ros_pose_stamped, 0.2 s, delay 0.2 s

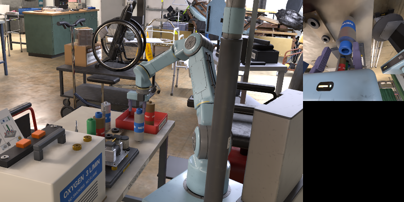R 564 -229 167, -1 0 -100, -93 -36 1, 60. Base. Camera -419 925 735, 59 -74 -32, -77 -64 4
pose: {position: {x: 0.5641, y: -0.2291, z: 0.1674}, orientation: {x: 0.824, y: -0.566, z: -0.003, w: 0.001}}
gripper: {position: 0.0602}
base: {forward: 0.0000, left: 0.0000, turn_left: 0.000}

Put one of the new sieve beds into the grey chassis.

pose: {position: {x: 0.5547, y: -0.2327, z: 0.1553}, orientation: {x: 0.824, y: -0.566, z: -0.003, w: 0.000}}
